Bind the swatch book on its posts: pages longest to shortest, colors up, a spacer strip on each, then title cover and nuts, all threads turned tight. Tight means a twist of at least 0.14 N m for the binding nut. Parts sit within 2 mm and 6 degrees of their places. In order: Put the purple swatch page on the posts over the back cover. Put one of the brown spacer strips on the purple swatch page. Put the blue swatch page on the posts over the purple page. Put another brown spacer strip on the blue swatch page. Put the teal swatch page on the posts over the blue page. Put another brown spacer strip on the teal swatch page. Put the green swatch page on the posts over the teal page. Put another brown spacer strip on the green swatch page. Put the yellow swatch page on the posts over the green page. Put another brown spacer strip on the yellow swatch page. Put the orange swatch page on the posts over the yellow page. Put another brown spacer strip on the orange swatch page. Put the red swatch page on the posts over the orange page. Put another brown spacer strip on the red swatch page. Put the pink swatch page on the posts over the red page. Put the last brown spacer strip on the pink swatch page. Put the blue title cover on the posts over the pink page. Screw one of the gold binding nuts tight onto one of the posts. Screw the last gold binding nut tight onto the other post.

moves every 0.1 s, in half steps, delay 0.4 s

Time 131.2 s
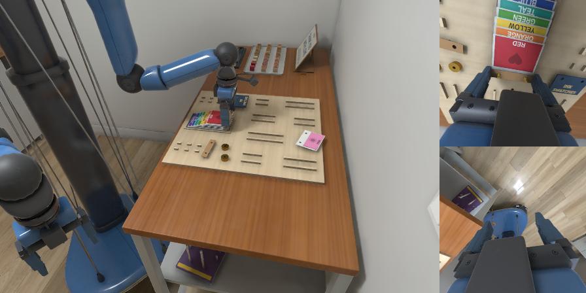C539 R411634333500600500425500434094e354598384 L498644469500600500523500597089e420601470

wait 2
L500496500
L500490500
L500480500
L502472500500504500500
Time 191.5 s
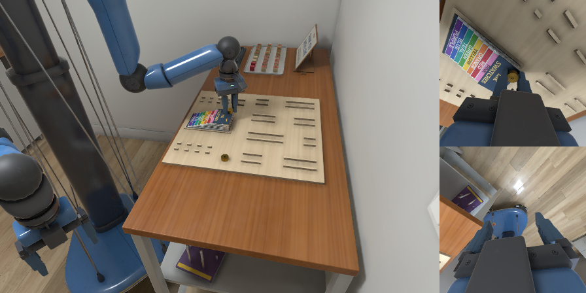C539 R412634333500600500425500434094e354598384 L499641476500600500596500527024e422601470

L498498500500600500500
L498498500500578500500
L498498500500550500500
L498498500500538500500
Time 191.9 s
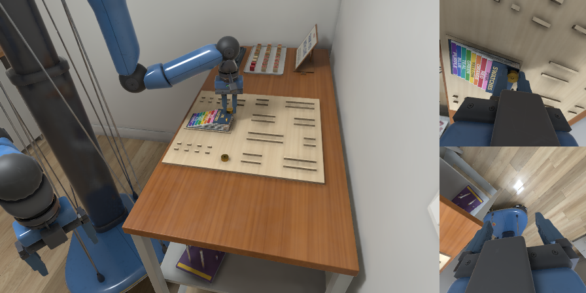C539 R412634333500600500425500434094e354598384 L499641476500600500597500477024e422601470

L498500500500536500500
L498500500500536500500
L498498500500536502500
L498498500500536500500
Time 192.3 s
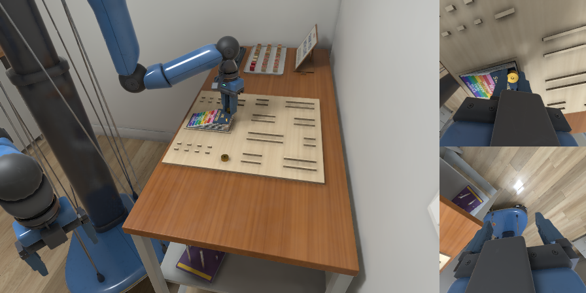C539 R412634333500600500425500434094e354598384 L499641476500600500572500431024e421601470

L498498500500536500500
L498498500500536500500
L498498500500536500500
L498498500500536500500
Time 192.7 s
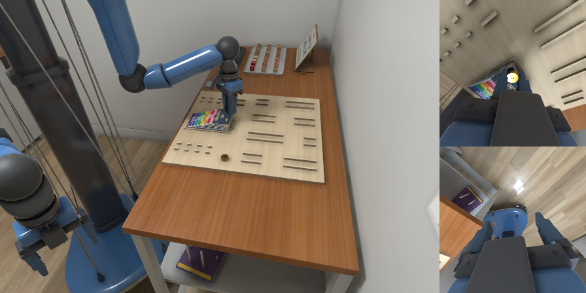C539 R412634333500600500425500434094e354598384 L499641476500600500550500414024e421601470

L498498500500542502500
L498498500500566502500
L498498500500594500500
L498498500500608500500
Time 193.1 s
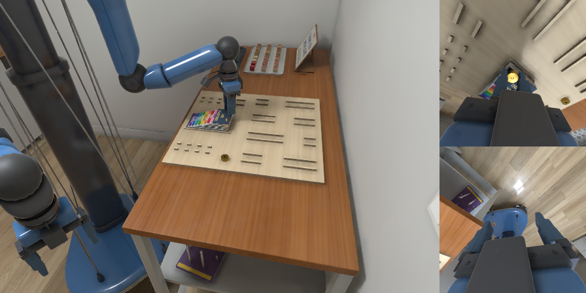C539 R412634333500600500425500434094e354598384 L499641476501600500525500403024e421601470

L498498500500604500500
L498498500500578500500
L498498500500552500500
L498498500500540502500
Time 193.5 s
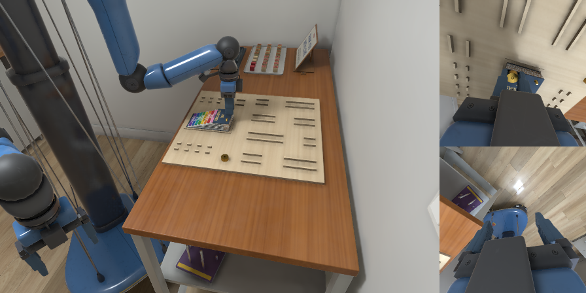C539 R412634333500600500425500434094e354598384 L499641476500600500468500405024e421601470

L498498500500536502500
L498498500500536500500
L498498500500540500500
L498498500500566500500
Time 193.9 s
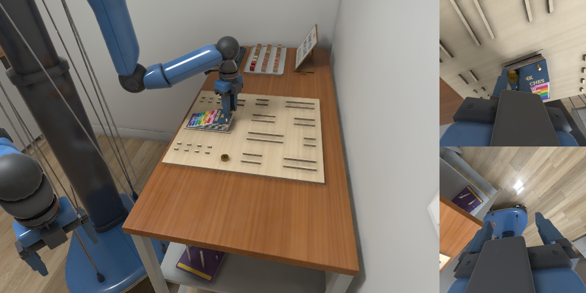C539 R412634333500600500425500434094e354598384 L499641476501600500424500435024e422601470

L498498500500590502500
L500498500500578502500
L500498498500552500500
L498498498498540500500
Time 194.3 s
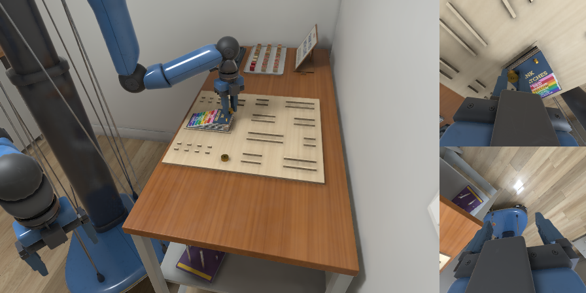C539 R412634333500600500425500434094e354598384 L499641476500600500408500462024e421601470

L500500500500496500500
hold
hold
hold
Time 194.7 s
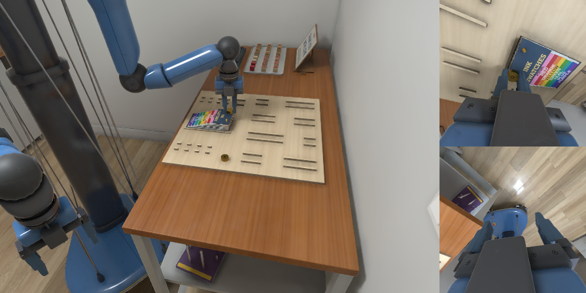C539 R412634333500600500425500434094e354598384 L499641476500600500401500512022e422601470

hold
L500498498500510500500
L500498498498520500500
L498498498498526500500
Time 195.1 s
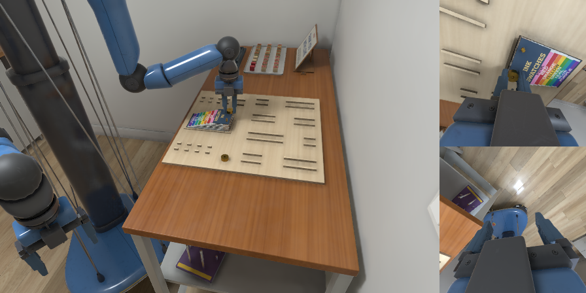C539 R411634333500600500425500434094e354598384 L499641476500600501400500507022e422601470

L498498500500526500500
L500498500500498500500
L500498500500490500500
hold
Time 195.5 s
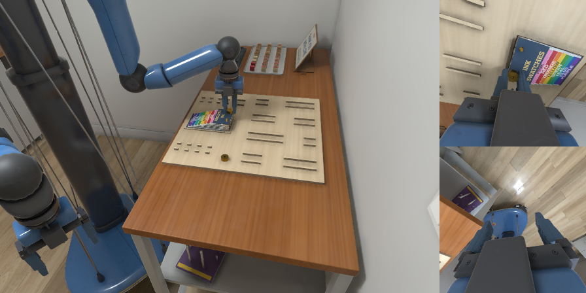C539 R412634333500600500425500434094e354598384 L500641476500600500402500518023e422601470

hold
hold
L500498500500500500514
hold
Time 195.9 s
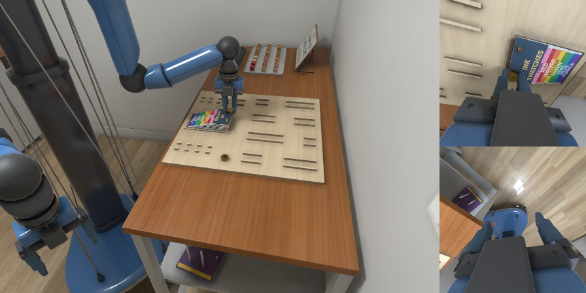C539 R412634333500600500425500434094e354598384 L500641476500600500402500518022e422601470

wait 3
L498500500
hold
L500498500
L500494500
L500488500
